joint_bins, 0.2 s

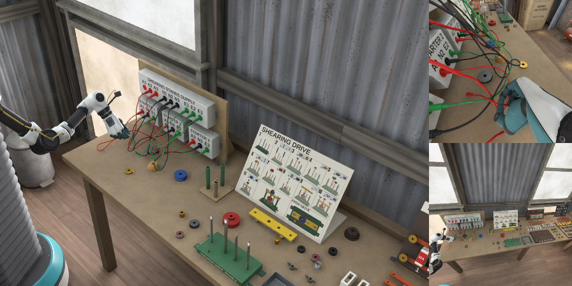R joints 14 32 82 -8 -99 150, 413 -586 54, 46 -35 -82, -80 -56 -21, 0, tips 18 38 106, 20 51 108, 7 44 67, -9 40 59, -21 40 53. Torso joints 397. Base. Camera -1132 -1449 1271, 77 22 -59, 28 -96 0

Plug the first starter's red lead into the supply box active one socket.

125 126 136 123 123 125 1 128 128 128 128 128 128 128 128 126 128 128 128 128 128 127 128 128 128 128
